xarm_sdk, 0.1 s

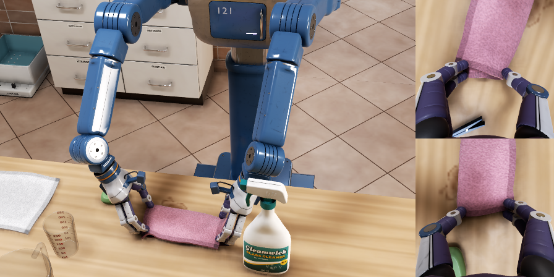R 673 -162 21, 2 47 -88, 100 3 4, 66, tips 0 -42 145, 12 41 147, -12 41 146. L 678 39 22, 10 -40 -91, -98 -20 -3, 61, tips 0 39 145, 12 -37 147, -12 -40 146. Camera 1586 227 1113, -73 -17 -66, -19 98 -5
right.set_servo_cartesian([673.5, -162.4, 20.7, 177.6, -28.2, 92.6])
right.set_gripper_position(446)
right.move_thumb(0.0, -42.4, 145.3)
right.move_index(11.5, 40.8, 146.5)
right.move_middle(-11.5, 41.1, 146.4)
left.set_servo_cartesian([677.8, 39.3, 22.1, -178.4, -24.2, -79.1])
left.set_gripper_position(408)
left.move_thumb(0.0, 39.5, 145.4)
left.move_index(11.5, -36.7, 146.5)
left.move_middle(-11.5, -39.6, 146.3)

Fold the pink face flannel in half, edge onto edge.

right.set_servo_cartesian([675.9, -162.3, 21.0, 175.9, -26.8, 93.5])
right.set_gripper_position(449)
right.move_thumb(0.0, -42.6, 145.6)
right.move_index(11.5, 41.2, 146.6)
right.move_middle(-11.5, 41.4, 146.7)
left.set_servo_cartesian([675.9, 38.8, 18.7, -179.0, -24.1, -79.0])
left.set_gripper_position(407)
left.move_thumb(0.0, 39.1, 145.5)
left.move_index(11.5, -37.7, 146.5)
left.move_middle(-11.5, -40.2, 146.6)
